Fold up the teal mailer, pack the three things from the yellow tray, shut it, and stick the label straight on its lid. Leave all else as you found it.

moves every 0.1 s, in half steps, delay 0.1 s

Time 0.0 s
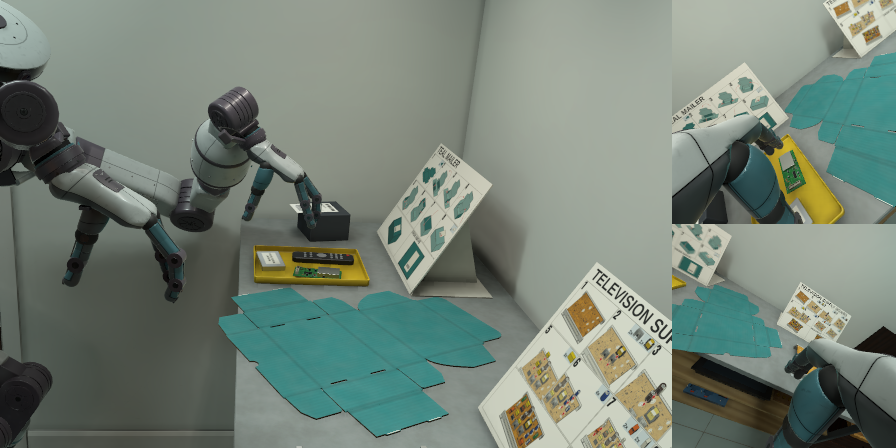C519 R437602472500600500600500498119t521486652i530630654m506630655e304541434 L482621616500600500400500502119t521514652i530370654m506370654e419643693

hold
B500499500
B500497501
B501494502
B501491504
B502488505
B502484506
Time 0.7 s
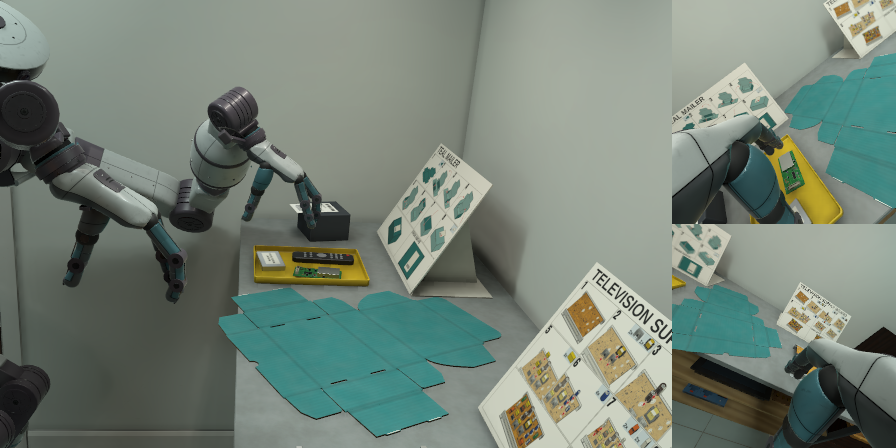C519 R438602471500600500600500499119t521486652i530630654m506630655e306541430 L482621614500600500400500501119t521514652i530370654m506370654e418643691

B502481506
B503479508
B503476509
B504474510
B504471510
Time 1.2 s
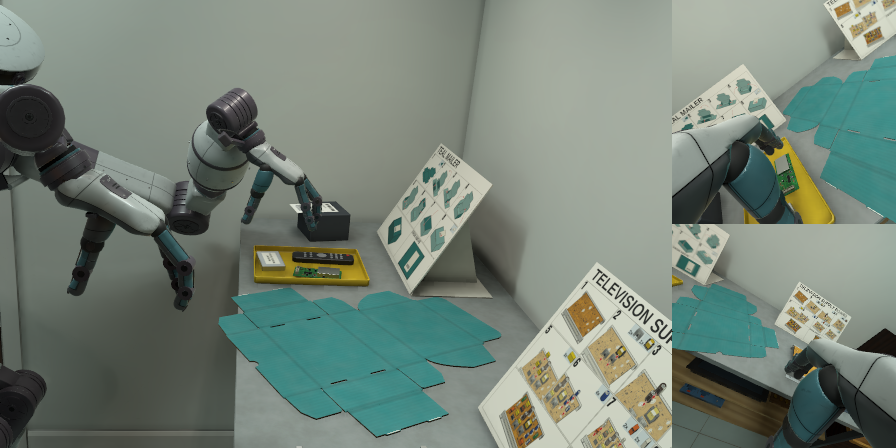C519 R443602464500600500600500502119t521486652i530630654m506630655e312541419 L483621609500600499400500499119t521514652i530370654m506370654e416643683

B504469511
B504467512
B505465513
B505463514
B505462514
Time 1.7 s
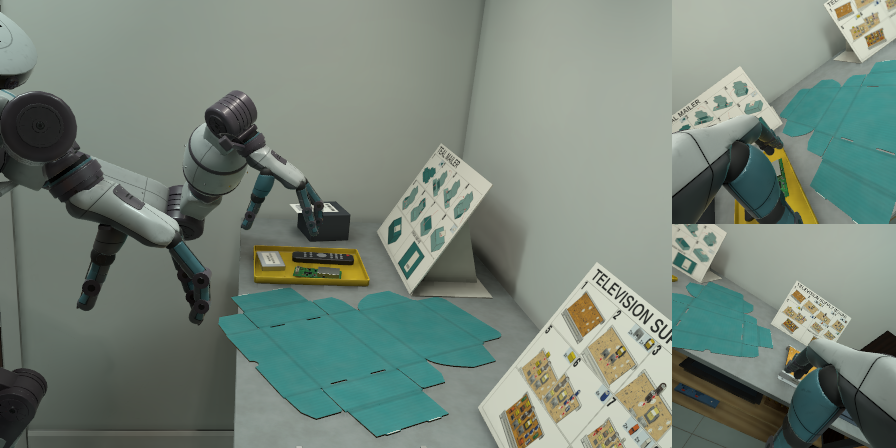C519 R450602454500600500600500506119t521486652i530630654m506630655e321541403 L484620600500600500400500494119t521514652i530370654m506370654e415643671

B505461515
B506460515
B506459515
B506458515
B505458516
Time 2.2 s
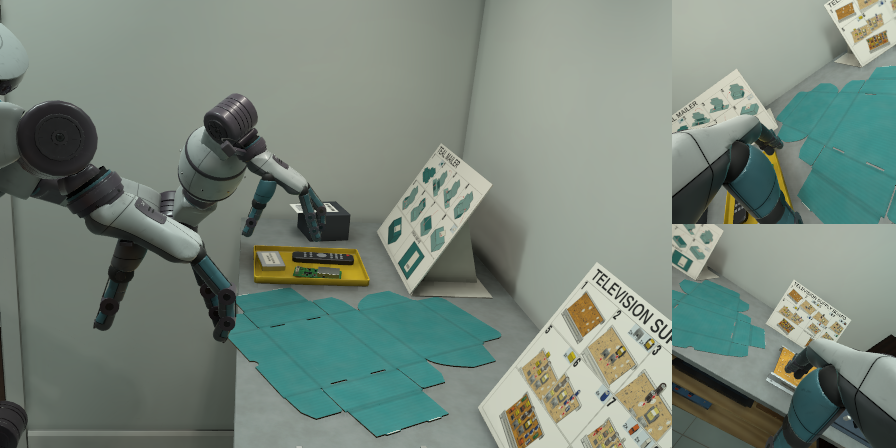C519 R460602442500600500599500511119t521486652i530630654m506630655e334541384 L486620590500600500401500489119t521514652i530370654m506370654e413643657

B505458516
B506458515
B506459515
B506460515
B505460515
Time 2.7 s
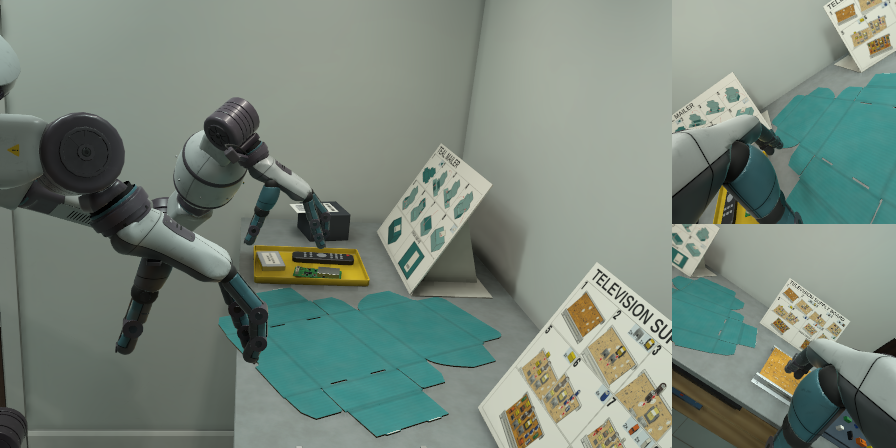C519 R471602430500600500599500517119t521486652i530630654m506630655e349541365 L489620579500600500401500484119t521514652i530370654m506370654e412643642

B505461514
B505463514
B505464513
B505466513
B504468512
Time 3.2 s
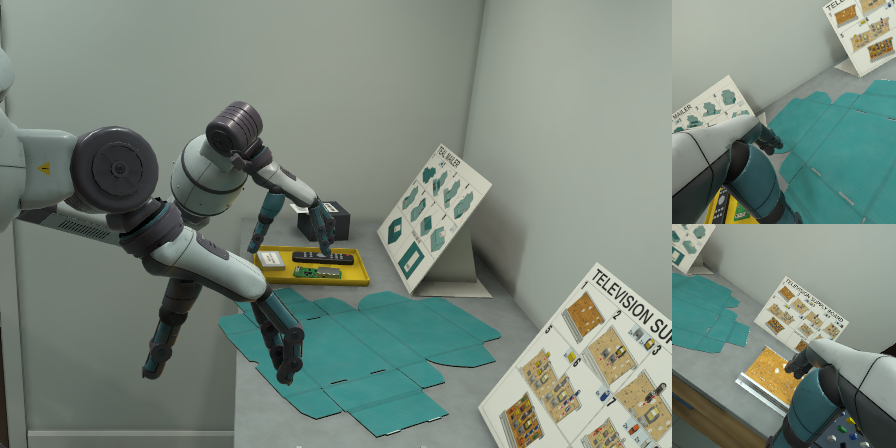C519 R482602420500600500598500522119t521486652i530630654m506630655e362541349 L492621569500600500402500479119t521514652i530370654m506370654e412643629

B504470511
B503472510
B503475509
B503478508
B503481507
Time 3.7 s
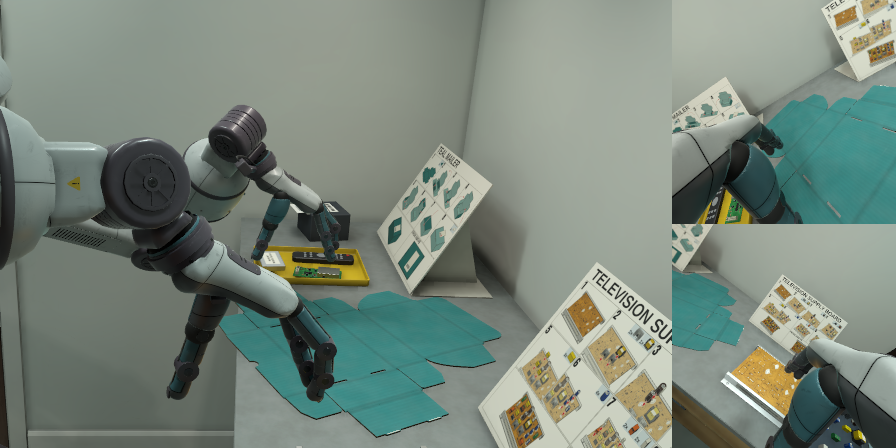C519 R490602412500600500597500525119t521486652i530630654m506630655e372541338 L494620562500600500403500475119t521514652i530370654m506370654e412643619

B502483507
B502486505
B501489504
B501493503
B501496502
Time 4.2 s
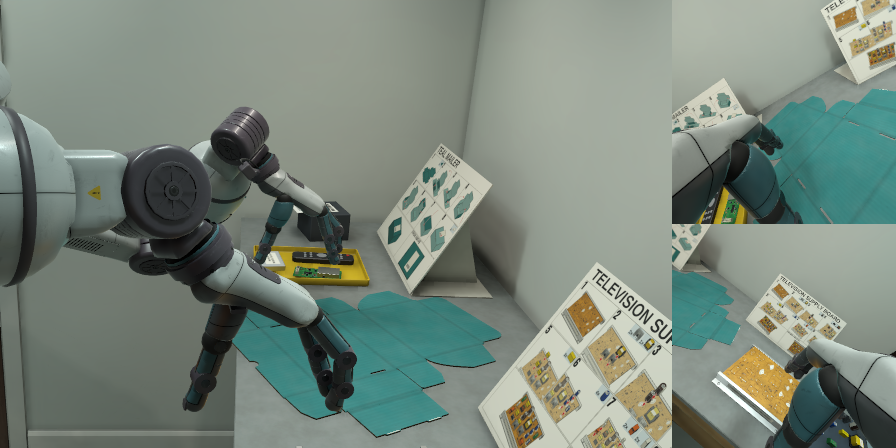C519 R494602408500600500596500527119t521486652i530630654m506630655e377541333 L495621558500600500404500473119t521514652i530370654m506370654e412643614

hold
hold
hold
hold
hold
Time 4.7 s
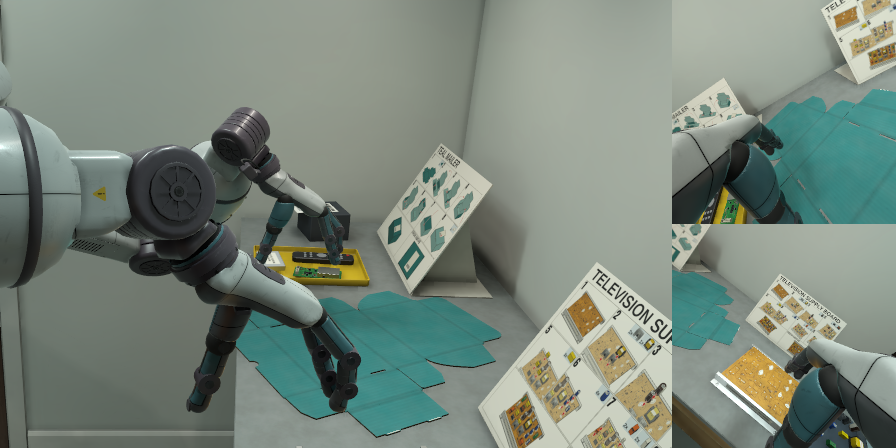C519 R494602409500600500596500527119t521486652i530630654m506630655e378541333 L496620558500600500404500473119t521514652i530370654m506370654e413643614

hold
R500498500 L500498500
R500492500e501502496 L500492500e500494497
R498482499e503502493 L500482500e499486494
R498474499e503496490 L498472499e497476495
R498466499e505486491 L498464499e497468495
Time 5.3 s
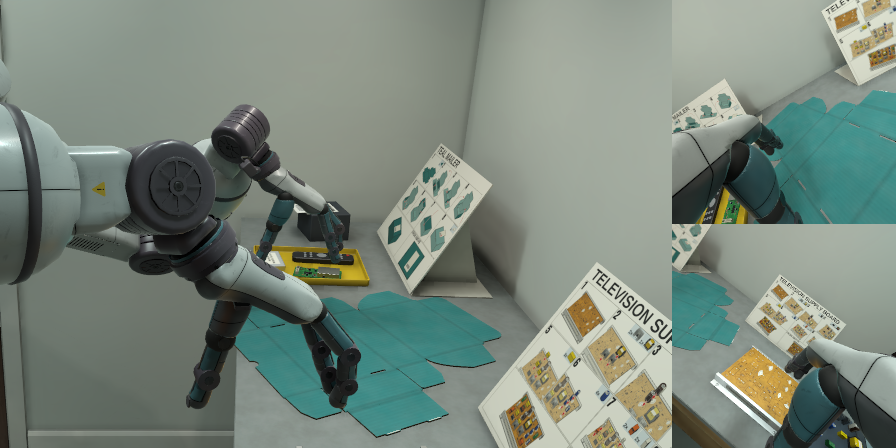C519 R494599408500600500596500527119t521486652i530630654m506630655e378541331 L496618558500600500404500473119t521514652i530370654m506370654e413640613

R500458500e505480491 L500456500e496462492
R500450500e503476493 L500450500e499458492
R500446500e503474493 L500446500e502456491
R500448500e504474495 L500448500e502456491
R500456500501500498500e504474495 L500456500501500498500e498460493
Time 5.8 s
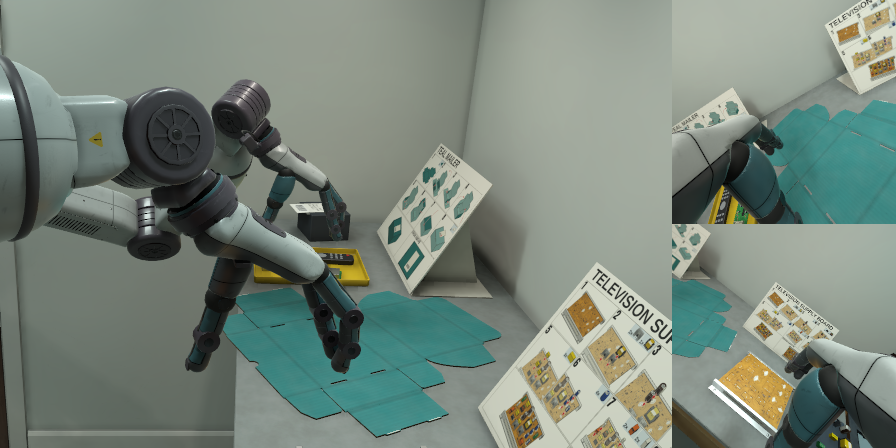C519 R494587408500600500596500527119t521486652i530630654m506630655e379535329 L495605558500600500404500473119t521514652i530370654m506370654e413629611

R500458500e502472494 L500456500e497460495
R500454500e504470495 L500454500e498458493
R500454500e505468497 L500454500e497458495
R500458500e505468497 L500458500e497460495
R500454500e505468497 L500454500e498458493
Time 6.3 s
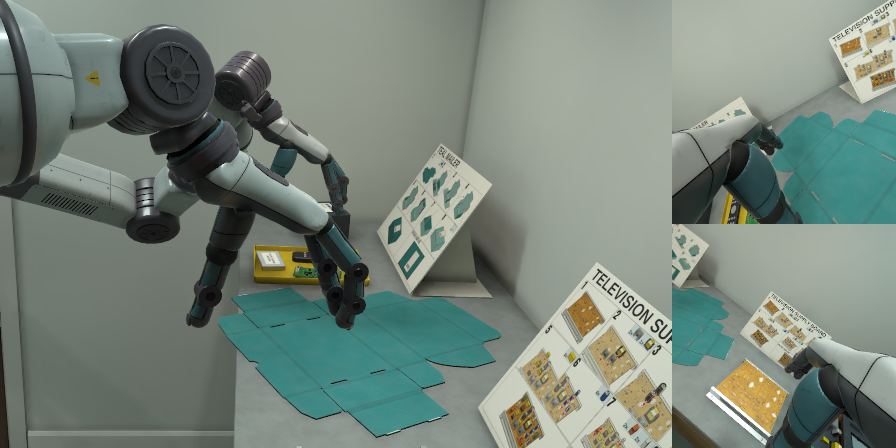C519 R494575408501600500596499527119t521486652i530630654m506630655e380528328 L495594558501600500404501473119t521514652i530370654m506370654e412619610

R500452500e505466497 L500450500e498456493
R500454500e503466497 L500452500e497454495
R500454500e503466497 L500454500e497456495
R500454500e503468497 L500456500e495458493
R500452500e503464497 L500452500e495456493
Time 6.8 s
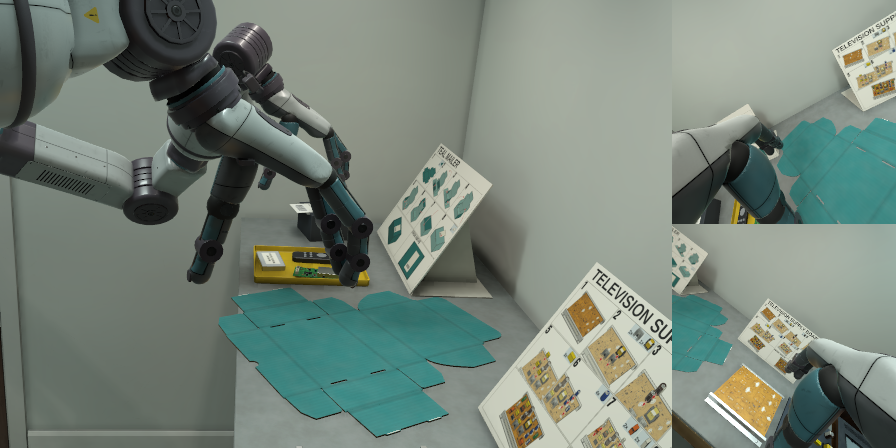C519 R494563408501600500596499527119t521486652i530630654m506630655e381519327 L495581558501600500404501473119t521514652i530370654m506370654e411607608

R500456500e503464497 L500454500e493456497
R499454502e501464498 L500454500e494454495
R499456502e500464497 L500456500e491456495
R500456500e500462497 L500456500e489456494
R500458500e500460497 L500456500500500497500e487456494
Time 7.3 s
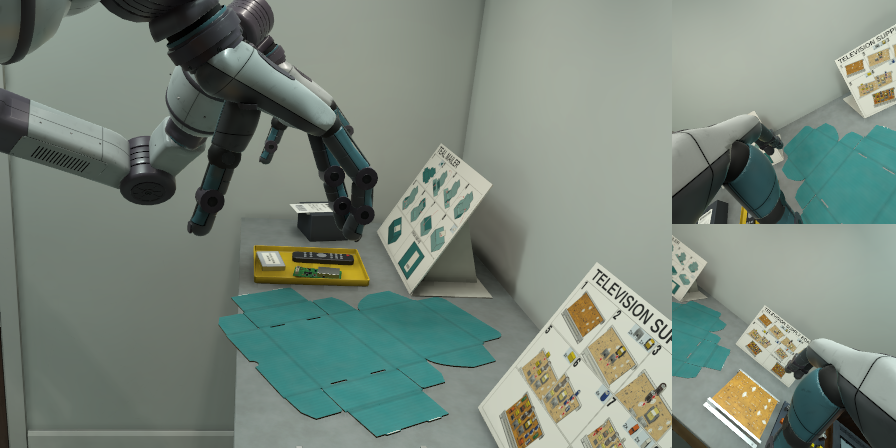C519 R494551408501600500596499527119t521486652i530630654m506630655e382509327 L495570558501600500404501473119t521514652i530370654m506370654e410595606

R498454499e497456497 L498452499e488454493
R498456499500500497500e496454499 L498456499e485454493
R500456500e496450499 L499456502e486450491
R499458502e497448500 L499460502e485452490
R500460500500500500500e496444502 L500460500e483454489
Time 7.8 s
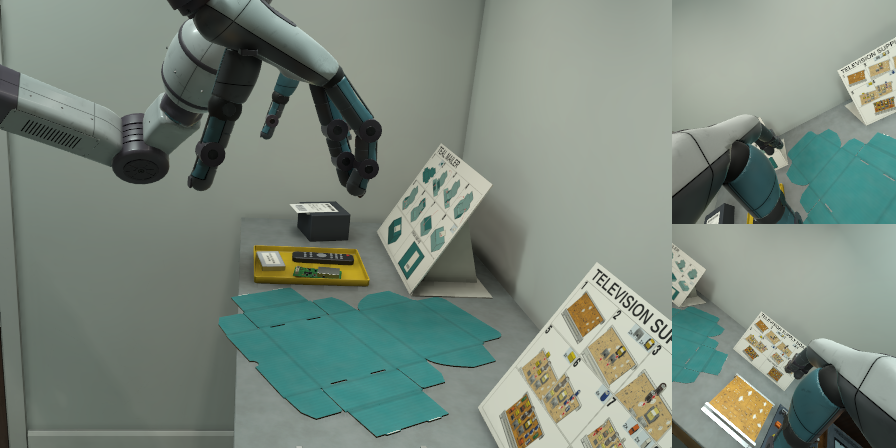C519 R494540408502600500596498527119t521486652i530630654m506630655e381497327 L495558558502600500404502473119t521514652i530370654m506370654e406583604

R502464501e496440505 L501466498500500500500e480456486
R502474501e496436505 L500474500e474458487
R502484501500500503500e498442506 L500486500499500502500e474468487
R502496501e501466506 L502498501499500502500e482486488
R504504501e505490504 L503510500e493504489
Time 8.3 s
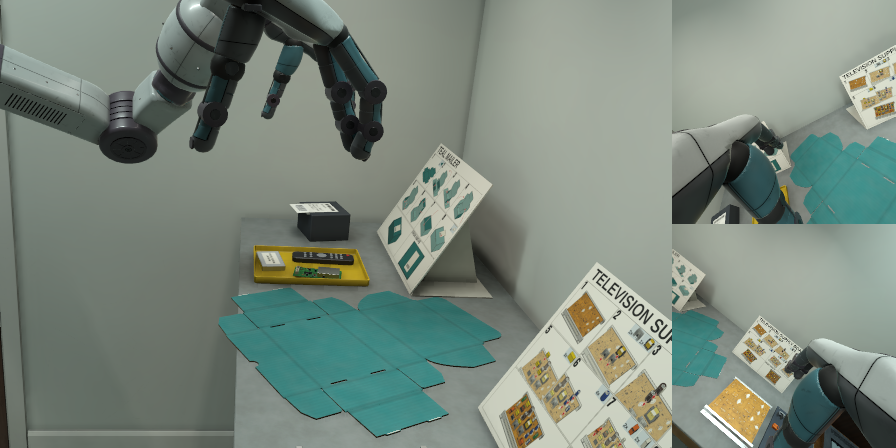C519 R494533408500600500596500527119t521486652i530630654m506630655e380482328 L495551558501600500404501473119t521514652i530370654m506370654e401574601

R504504501500500500500e503504500 L503508500
L503496500500500500500
hold
L497492500
hold
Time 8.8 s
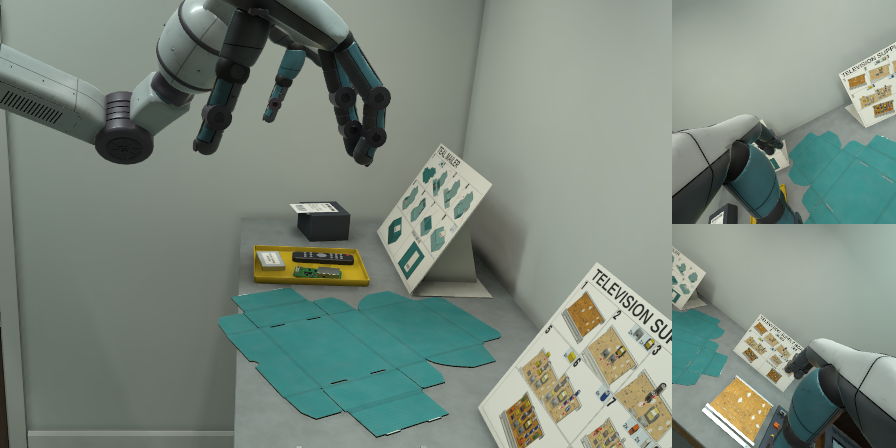C519 R495534409500600500596500527119t521486652i530630654m506630655e381482329 L496553558500600499404500473119t521514652i530370654m506370654e401575600

R500498497
R504500495
R506500492501500498500
R506498489
R507498485503502497500
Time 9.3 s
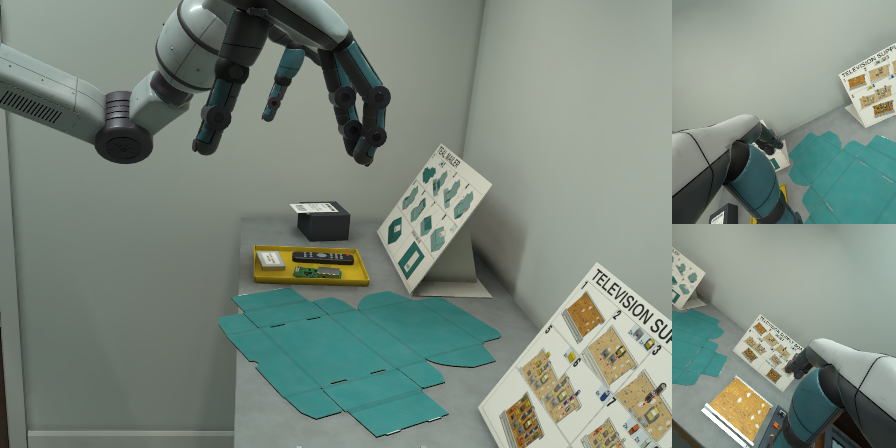C519 R495534408500600500596500527119t521486652i530630654m506630655e381484328 L496553558500600499404500473119t521514652i530370654m506370654e401575600

R509500479503502497500e499532489
R512504476503502497500e500540487
R516506474503500497500e500540487
R518506471504502495500e502544488
R518508468504502495500e500550487
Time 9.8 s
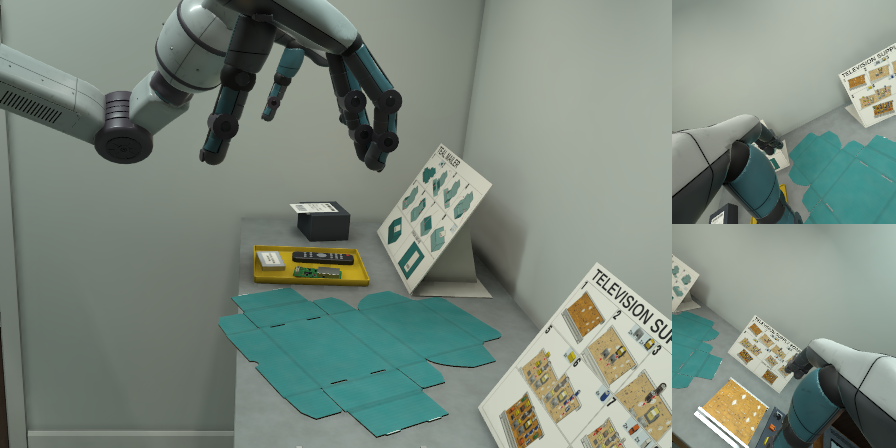C519 R499535402503600503596496526119t521486652i530630654m506630655e380493325 L496553558500600499404500473119t521514652i530370654m506370654e400575600

R518514465505502497500e500556487
R521516465505502497500e502558488
R525516463504502495500e503564490
R525522463504502495500
R525528463505502497500
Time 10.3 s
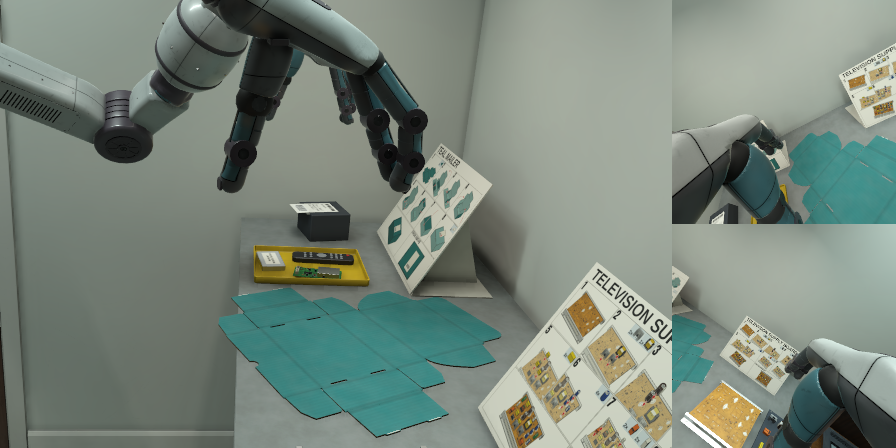C519 R504539394507600507597492524119t521486652i530630654m506630655e381510322 L496552558500600499404500473119t521514652i530370654m506370654e400575600

R526530467505502497500
R528534469505500497500
R528540471505500497500e512578504
R529546474e518584509
R530550478504500498500e521586515
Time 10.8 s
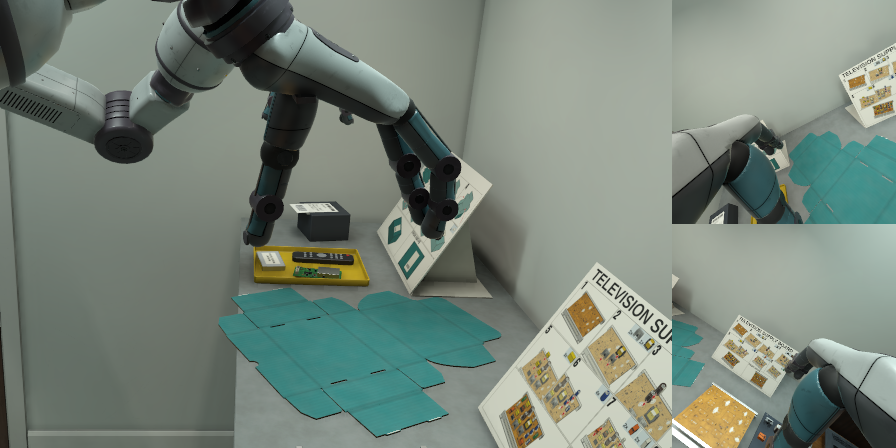C519 R511548386509599513596488523119t521486652i530630654m506630655e384530322 L496552558500600499404500473119t521514652i530370654m506370654e400575600

R533556485506500499500e525590520
R533558491506500499500e524590525
R534562499506498499500e527590530
R533566506506498499500e528590535
R536568516506496499500e533588542
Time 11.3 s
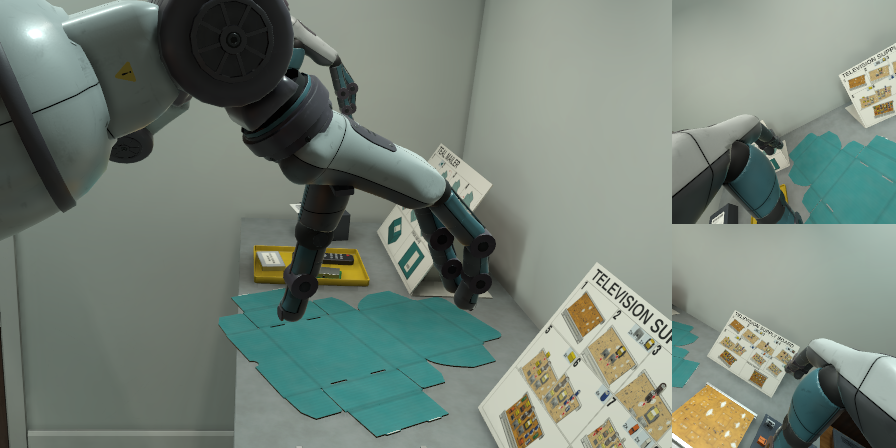C519 R520562384509598518596486524119t521486652i530630654m506630655e391554329 L496552558500600500404500473119t521514652i530370654m506370654e401575600

R537566525504496501500e535584546
R535570533504494501500e538582554
R536570542504494501500e539580560
R537564550503494503500e541572564
R536570560502492504500e545570568
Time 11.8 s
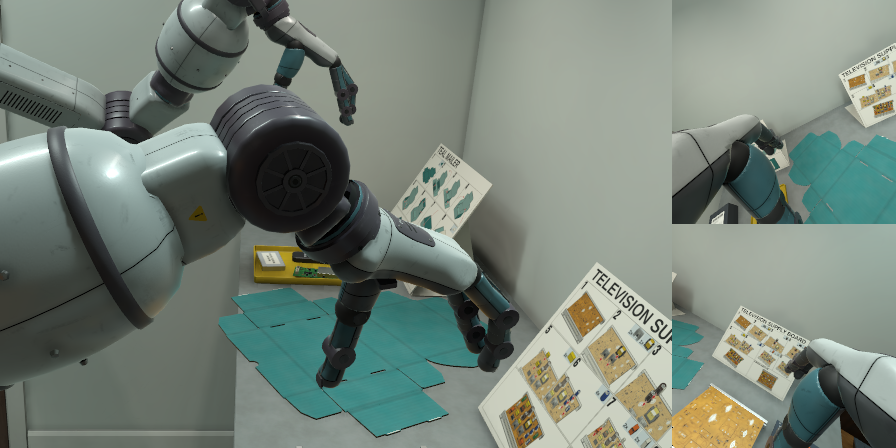C519 R530579392507597523595486528119t521486652i530630654m506630655e400574343 L496552558501600500404500473119t521514652i530370654m506370654e400575600

R536570570500490503500e544566572
R538566577500490503500e546558576
R537562584499490504500e547548582
R531566592497490507500e550544584
R530560599495490506500e549538586
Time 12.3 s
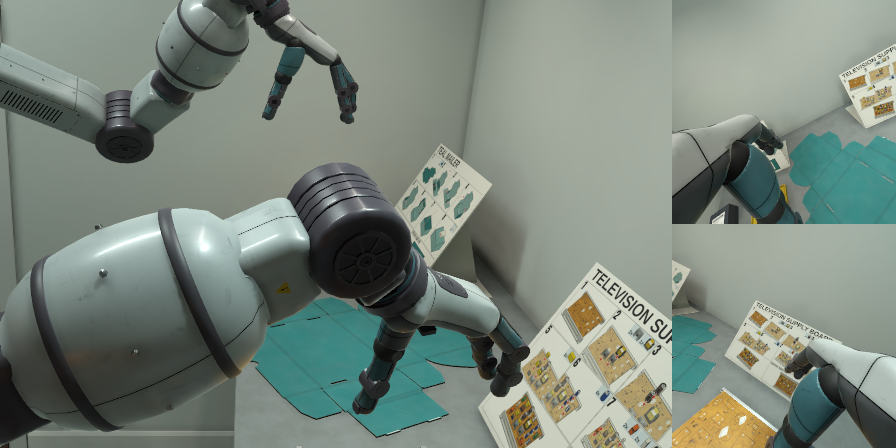C519 R539596412501597524593490537119t521486652i530630654m506630655e413589364 L496552558500600500404500473119t521514652i530370654m506370654e401575600

R528554605492488507500e550530587
R528546608492488507500e552520588
R524540610489488507500e551514590
R520536612488486506500e548508587
R517526612488486506500e546502586
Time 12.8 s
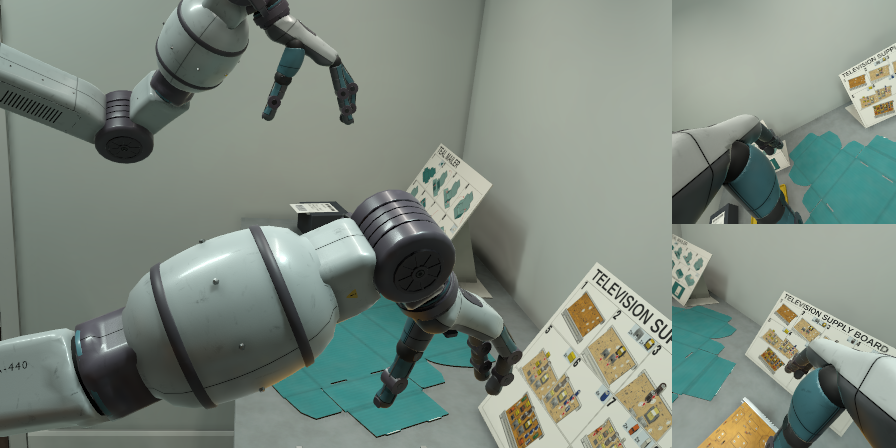C519 R546608439492598517588499547119t521486652i530630654m506630655e426594386 L496553558500600500404500473119t521514652i530370654m506370654e401575600

R516520608486486504500e543498584
R512514603487488503500e538494580
R509508597487488503500e535492575
R507502590487488503500e531488569
R503502585489488501500e528488567
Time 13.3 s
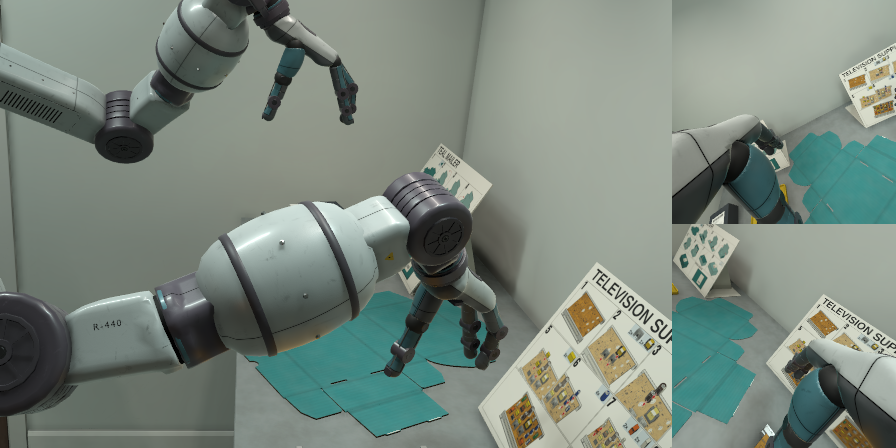C519 R549612465487599505582508556119t521486652i530630654m506630655e436592407 L496552558500600500404500473119t521514652i530370654m506370654e401575600

R504496578490490500500e523486560
R502492571490490500500e520484555
R499494561490492500500e518488548
R500494554490492500500e516490541
R500492544493494499500e512488536
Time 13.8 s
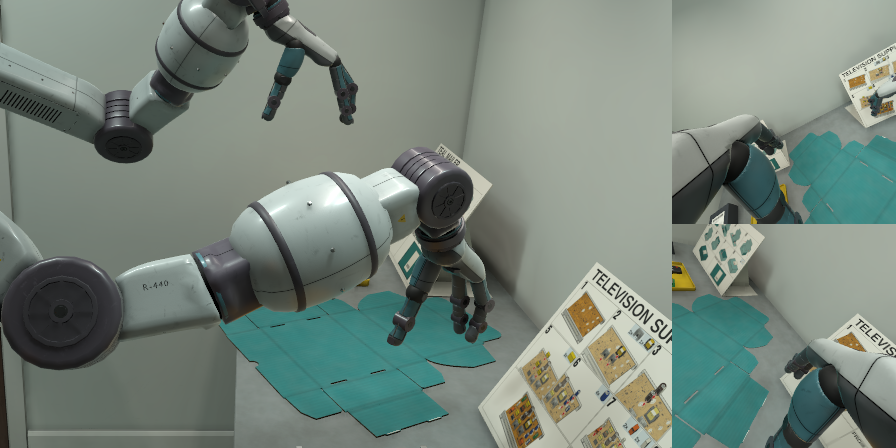C519 R549611482486599494577515562119t521486652i530630654m506630655e442588420 L496553558500600500404500473119t521514652i530370654m506370654e401575600

R500494538494494501500e509490530
R499494527496496499500
R498498519
R500498510498498499500
R501496506
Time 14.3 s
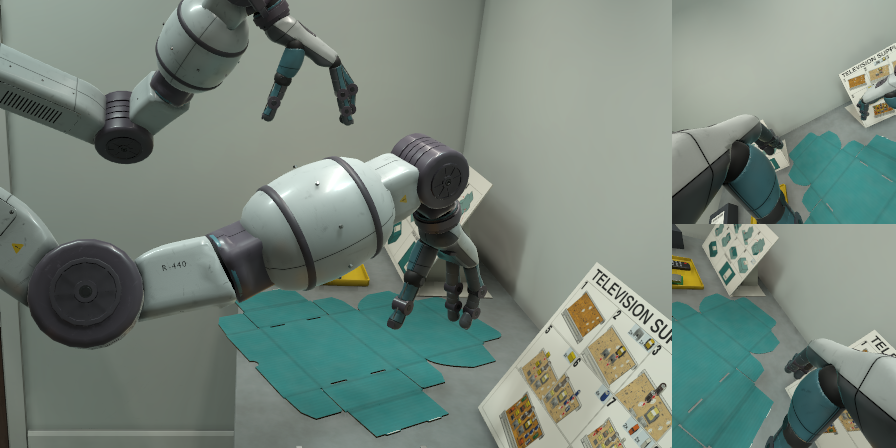C519 R549610490487599489575517564119t521486652i530630654m506630655e443587425 L496553558500600499404500473119t521514652i530370654m506370654e401575600

hold
hold
hold
R501532498 L496538515500498503500
R498566499 L492580529499496504500
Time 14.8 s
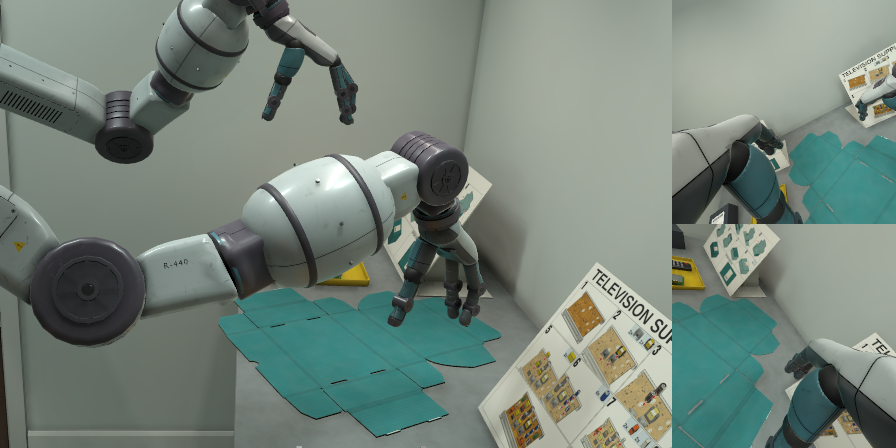C519 R549610490487599489575517564119t521486652i530630654m506630655e443587426 L496553558500600499404500473119t521514652i530370654m506370654e400576601

R497588500 L490608538498494506500
R500578503 L490600538498494506500
R501574498 L490594538498494506500
R497578497 L487600536498494506500
R497552497500500500500 L488600534499494504500
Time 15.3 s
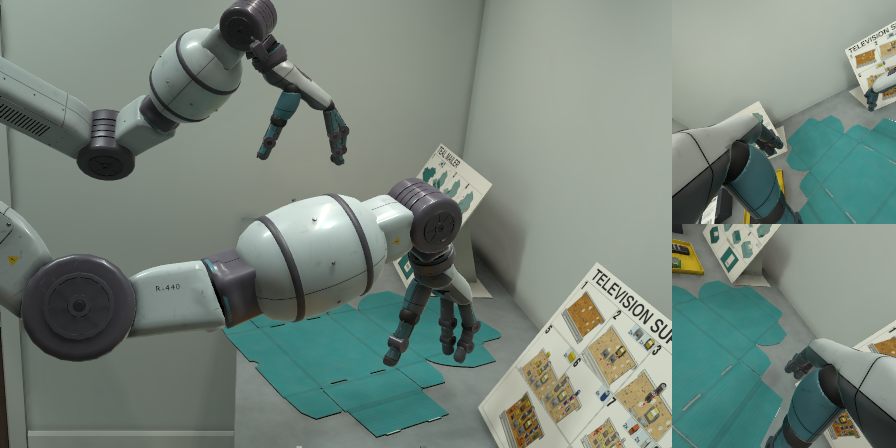C519 R549630490487598489574517564119t521486652i530630654m506630655e439594427 L493578568495600498405494468119t521514652i530370654m506370654e386590605

L489598535499494504500
L490600538498496506500e447532514
L488602540498496506500e447530514
L488600537498494506500e451530509
L489600535498494506500
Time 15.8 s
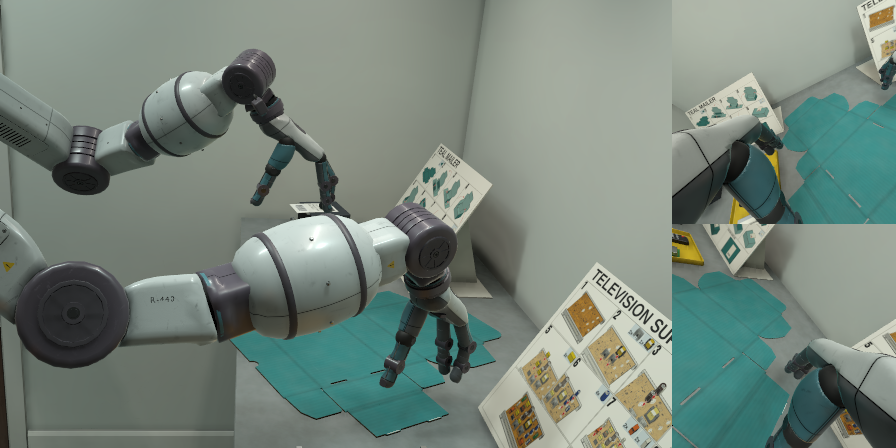C519 R549634490487598489574517564119t521486652i530630654m506630655e438594427 L490604577490599496407489464119t521514652i530370654m506370654e373598608

L489600535499494504500
L489600535499494504500
L488600537499494504500
L489592535499494504500
L492560522
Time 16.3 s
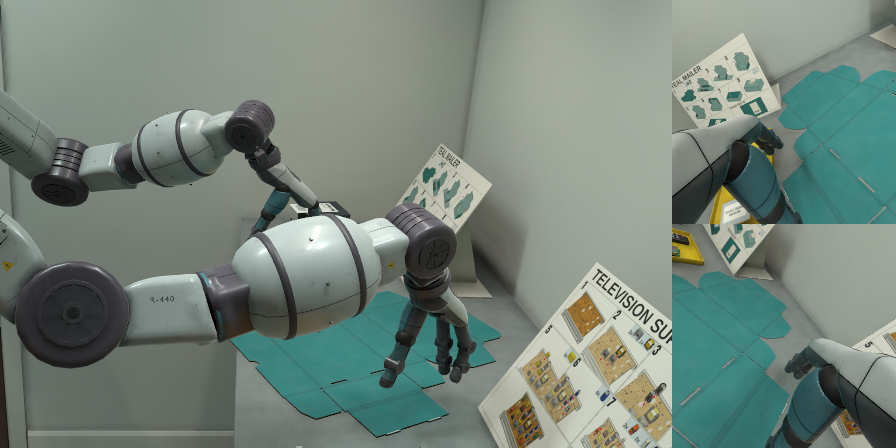C519 R549634490487598489574517564119t521486652i530630654m506630655e438594427 L487629586485599494410484460119t521514652i530370654m506370654e364605608

hold
L500500500500500500500
hold
hold
hold
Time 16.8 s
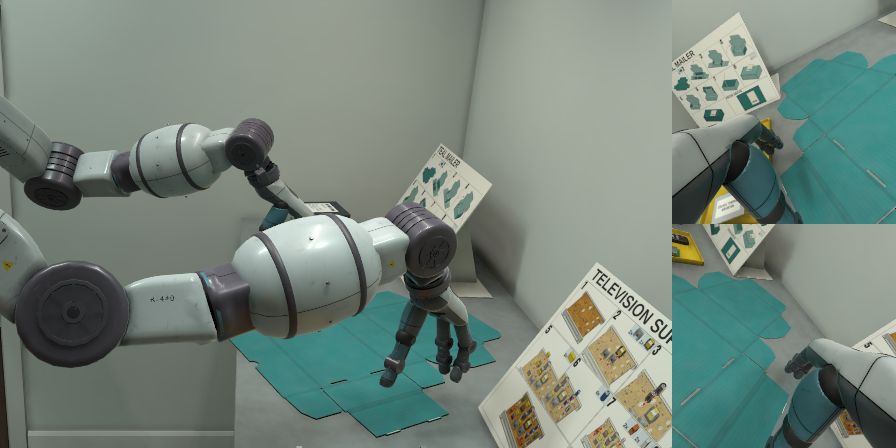C519 R549634490487598489574517564119t521486652i530630654m506630655e438594427 L486634588484598493411483459119t521514652i530370654m506370654e363606607

hold
R501522506 L502526501
R501544511 L503552500
R499560514 L503570497
R501550514 L505560497
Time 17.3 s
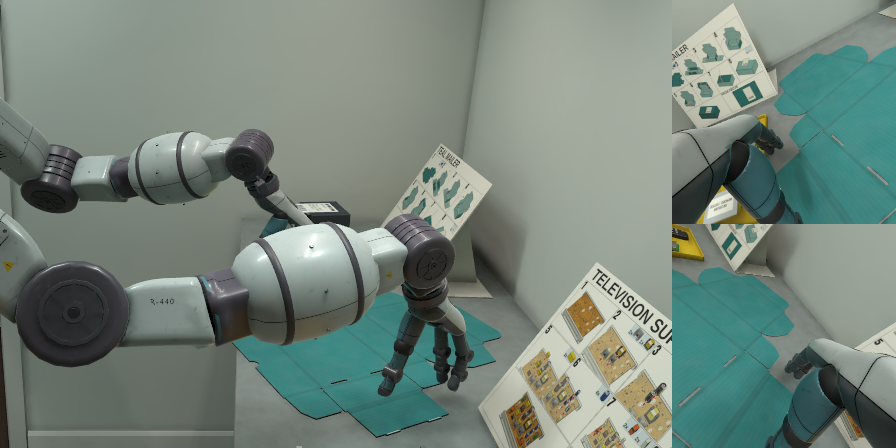C519 R549642492486598489574518564119t521486652i530630654m506630655e437595429 L486643588484598493411482459119t521514652i530370654m506370654e361608606

R501530508 L504538498
R499514502
hold
hold
hold
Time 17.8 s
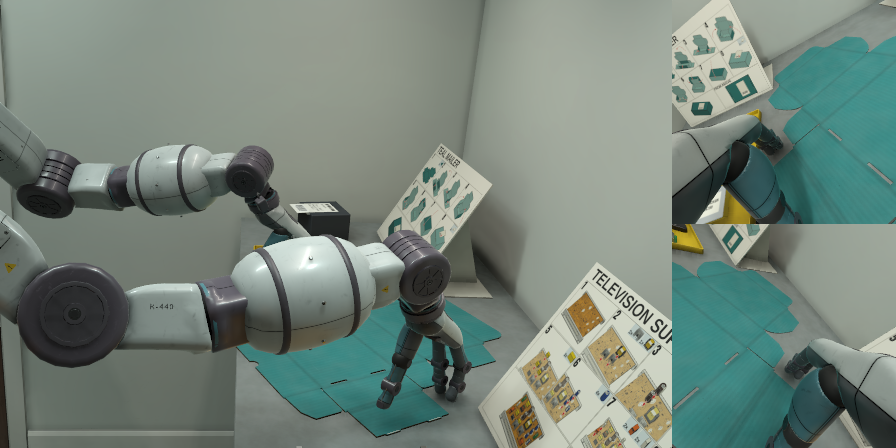C519 R549645493487599489575517565119t521486652i530630654m506630654e437596430 L487648588484598493411483459119t521514652i530370654m506370654e361610604

L500502500
L500502500
L500504500
hold
L502504501
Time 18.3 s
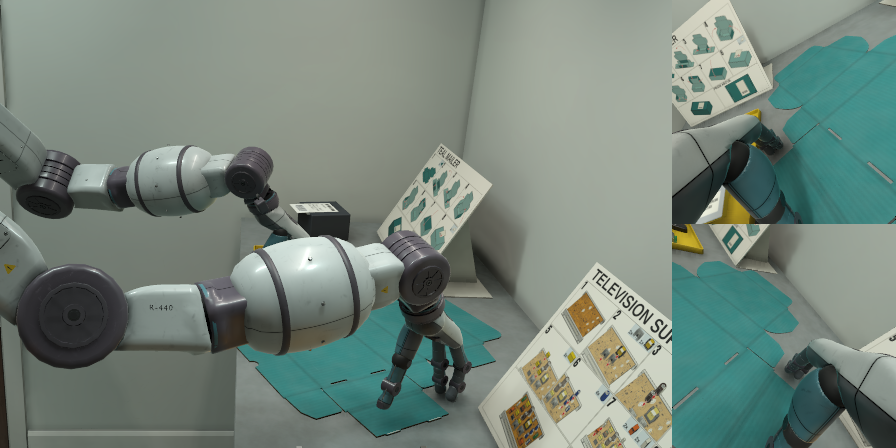C519 R549645493488599489575516565119t521486652i530630654m506630654e437596430 L487649588484598493411483459119t521514652i530370654m506370654e360610604

L502504501
hold
L500504500
hold
Rm500500501 Lm500499500
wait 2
R485506496497504503500 L495504496499506502500
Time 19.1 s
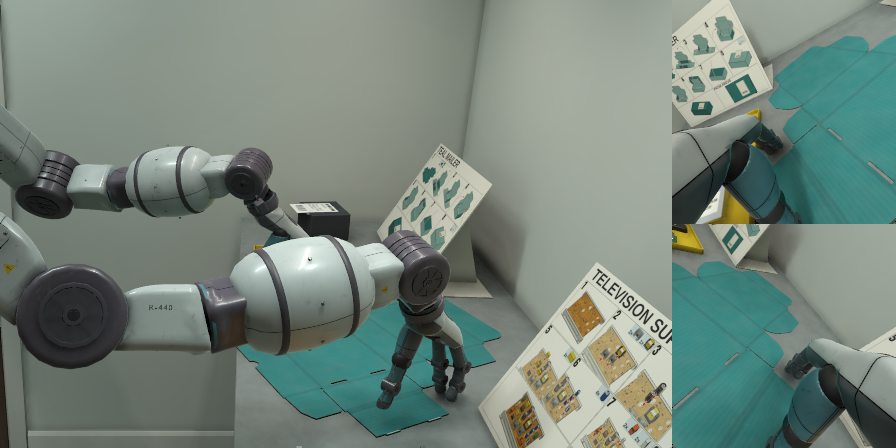C519 R549645493488599489575516565119t521486652i530630654m506630655e437596430 L487649588485599493410483459119t521514652i530370654m506370654e360610604

R462504487497510503500 L485504490499518502500
R441504481499512502500 L475504483499528502500
R433504474500514503500 L470504480499532502500
R434502477499514504500m500497500 L470504480497532503500
R436502477498514506500 L471504482497530503500
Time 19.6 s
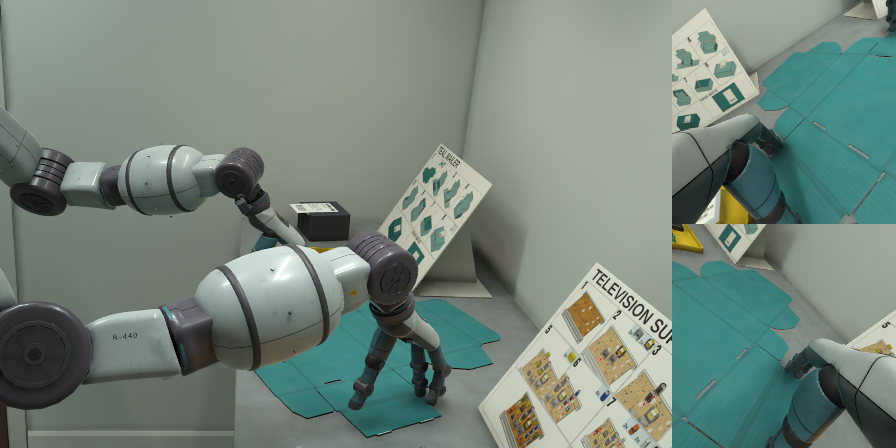C519 R536645489487599491581516556119t521486652i530630654m506632655e426607420 L481649584484599497404484479119t521514652i530370653m505368654e355610609

R437502480497512503500 L473504483497532503500m500502501
R435504478497512503500 L470504483497532503500
R432504479499514504500 L476504485497526503500m501502501
R434504477499514504500 L486506491
R432504479499514504500m502498501 Lm502501501
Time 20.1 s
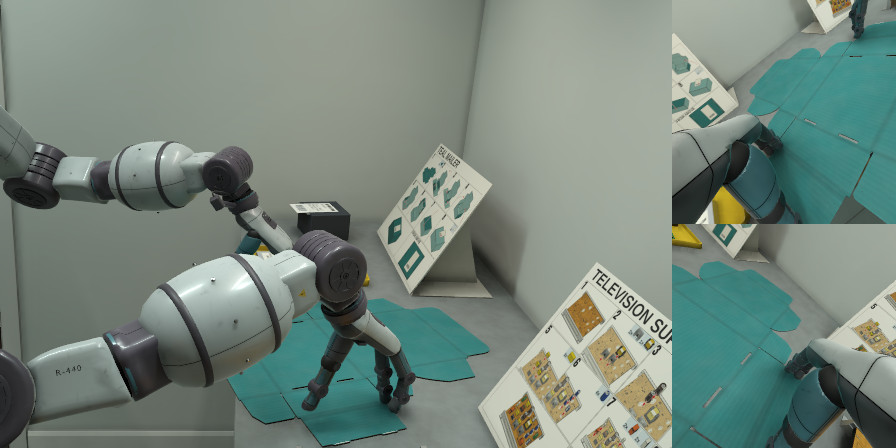C519 R520646484486599493587516546119t521486652i530630654m505631654e414616410 L476649582484599501401484500119t521514652i530370653m505370655e350608613

R435504478499512504500
R435504478499512504500
R434504480499514504500 L498504499m502500500
R432504479496514505500
R434504477496514505500 Lm501499500
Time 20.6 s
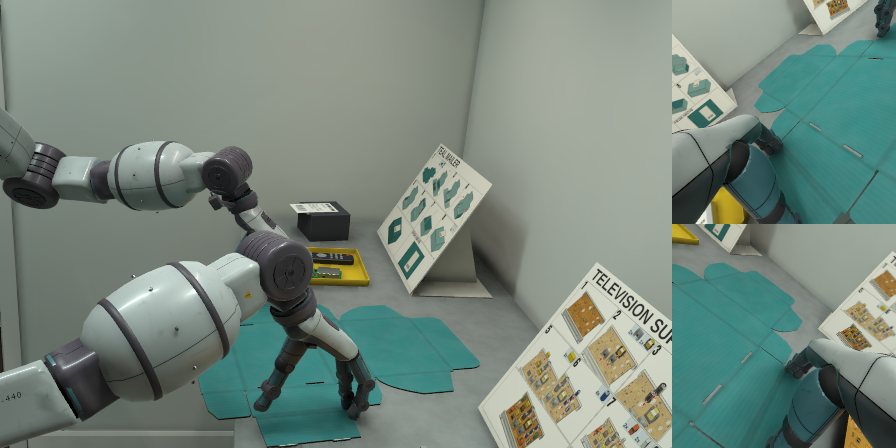C519 R503646479485599494592516535119t521486652i530630654m507631655e402622403 L475649581484599500401484500119t521514652i530370653m507370655e350608613

R435504476499514504500
R435504476499514504500m499497500
R448504481499510504500m498497500
R471504492 L500506500m499499500
hold
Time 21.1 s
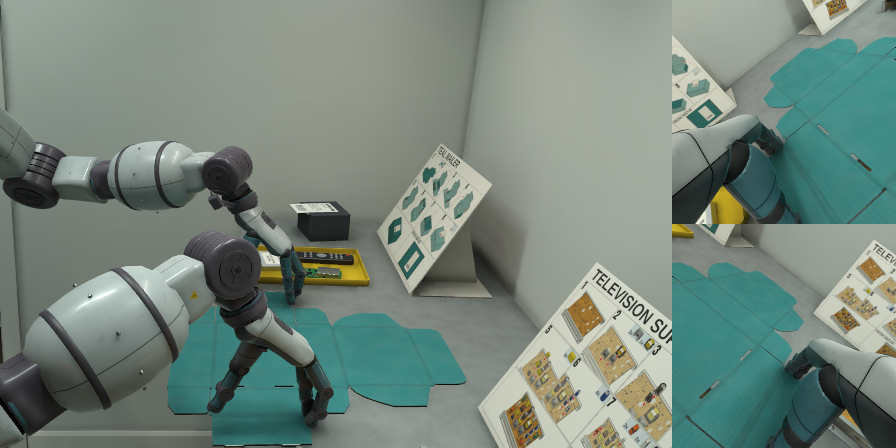C519 R490646474484599496595517527119t521486652i530630654m506629654e391626397 L475649581483599500401483501119t521514652i530370653m507370655e350608613

Rm499499500
hold
R501488498m499500501 L500490500m499499500
R501460498 L500462500
R520450514500502500500m500501500 L484454485500498500500
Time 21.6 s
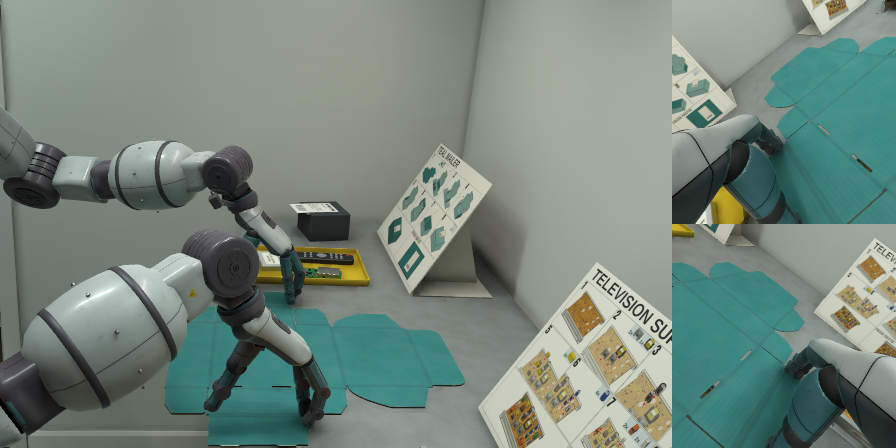C519 R490643474483598496595518527119t521486652i530630654m505629655e393625397 L475646581483599500401483501119t521514652i530370653m506370655e351607613

R549472537500504497500 L451478455501496493500
R570502557499506494500 L426514430502496488500
R579506564500508490500 L418520423501496486500
R581504566502508488500 L421516423501496486500
R581506566502506488500 L419520422500494487500
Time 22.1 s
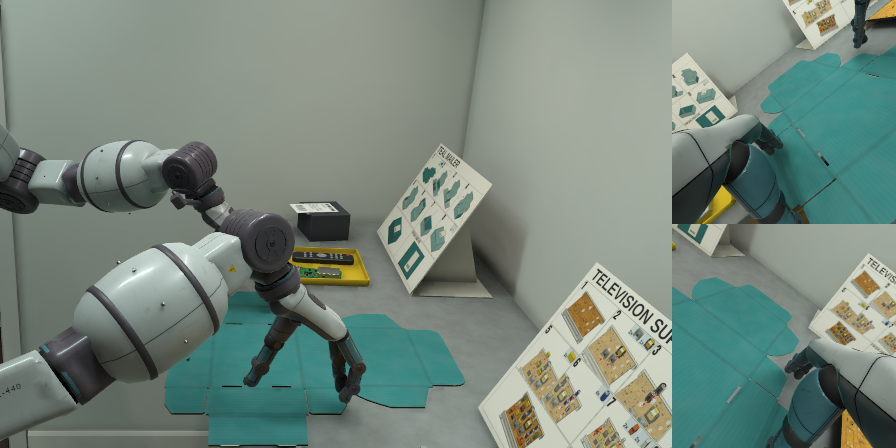C519 R507640487488599497597513521119t521486652i530630654m505630654e405622412 L460645566493600501400493497119t521514652i530370653m506370655e335613612

R579508564502506488500 L421520420500494487500
R582508564502506488500 L421520423500494487500
R582508564500506487500 L421518423500496487500
R581508566500506487500 L419520422500496487500
R579508564503506487500e543470561 L421520423501494486500e422528463
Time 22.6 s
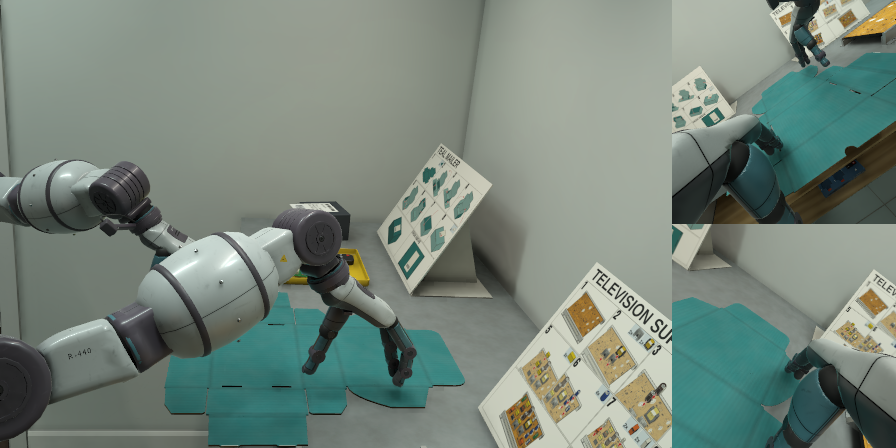C519 R528641503495600498599505516119t521486652i530630654m505630654e417616430 L440649546506600501401506492119t521514652i530370653m506370655e315622604

R579508564503506487500e553456543 L421520423501494486500
R580508563503508487500e554450544 L421518423501496486500
R582506564503508487500 L422518421501496486500
R581508566502506488500 L438516440500496490500
R581508566500506487500 L468510469
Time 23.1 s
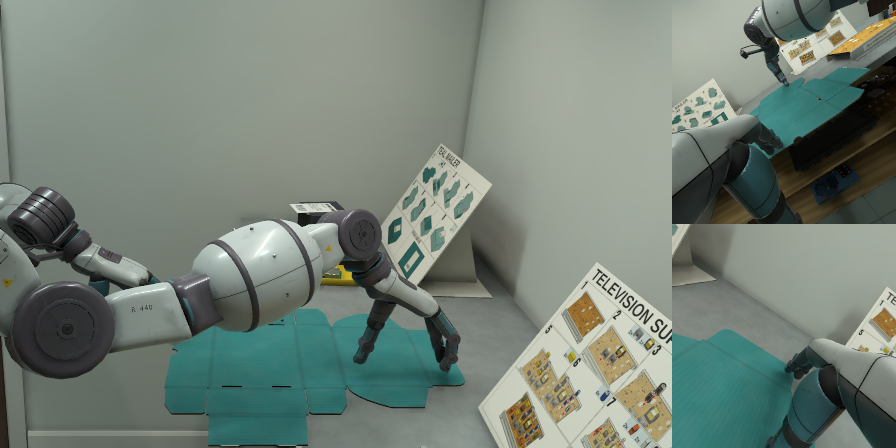C519 R549643520503600500599497510119t521486652i530630654m505630654e430604445 L421653527518598503403519487119t521514652i530370654m506370655e295628592

R581506566501506486500 L493502492
R581512566503508487500 L502504501500500500500
R564508552
R533500526501502493500
hold
